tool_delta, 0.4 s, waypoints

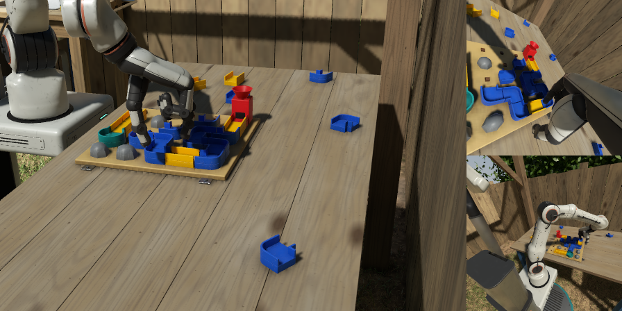R -141 458 1109, 2 100 -5, 90 1 44, 40, tips 21 25 176, 21 109 178, 9 63 100, -14 58 86, -31 57 78. Base. Camera 545, 0 42 91, 100 1 0

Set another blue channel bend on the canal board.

R357517490503481523499t500499500i500500500m499499505r500498506l501499506 B500500500
